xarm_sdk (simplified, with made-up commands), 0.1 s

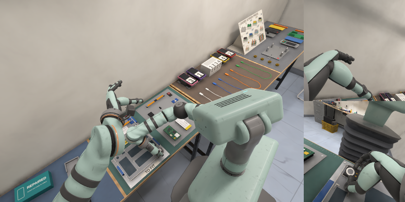R 366 -42 23, -9 -42 -90, -98 18 1, 12, tips 16 22 90, 16 55 91, 5 38 54. L 391 47 563, 7 -93 -37, -97 2 -24, 81, tips 13 10 103, 18 -89 104, 3 -89 105. Base. Camera 58 286 942, 48 -49 -73, -76 -64 -7
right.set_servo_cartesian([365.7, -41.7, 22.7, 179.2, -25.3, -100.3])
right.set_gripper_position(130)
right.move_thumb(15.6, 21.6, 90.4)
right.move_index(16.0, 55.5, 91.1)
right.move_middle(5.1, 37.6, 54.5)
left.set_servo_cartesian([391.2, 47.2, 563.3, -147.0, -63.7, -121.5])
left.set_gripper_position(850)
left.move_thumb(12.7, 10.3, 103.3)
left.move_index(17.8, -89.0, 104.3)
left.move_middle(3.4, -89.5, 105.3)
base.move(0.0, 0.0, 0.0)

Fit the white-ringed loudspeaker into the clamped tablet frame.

right.set_servo_cartesian([365.3, -43.3, 12.5, 179.1, -25.3, -100.2])
right.set_gripper_position(0)
right.move_thumb(17.5, 47.0, 76.9)
right.move_index(19.7, 31.9, 75.1)
right.move_middle(5.1, 37.5, 52.8)
left.set_servo_cartesian([391.8, 46.8, 563.2, -147.2, -63.7, -121.3])
base.move(-0.1, 0.0, 0.0)
